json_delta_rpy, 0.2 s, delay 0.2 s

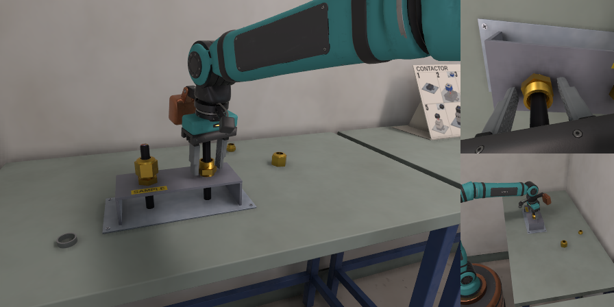R 553 297 87, 12 8 -99, -52 85 0, 55. Camera -74 308 350, 93 -9 -35, -10 -100 1

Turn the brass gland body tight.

{"arm": {"position": {"x": -0.4, "y": 0.0, "z": 0.4}, "rotation": {"roll": -0.1, "pitch": 0.6, "yaw": 19.0}}}
